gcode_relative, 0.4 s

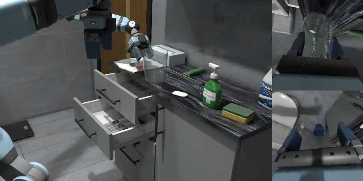R 584 80 1116, 0 0 -100, 0 100 0, 94. L 615 632 942, 50 -50 -71, 71 71 0, 62. Camera 866 -672 1331, -20 89 -40, 97 22 1

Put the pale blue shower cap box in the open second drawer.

T1 G91 G1 X-0.2 Y0.7 Z0.0
T2 G91 G1 X-14.7 Y14.9 Z8.0 A0.4 B-0.2 C0.1 S75.9
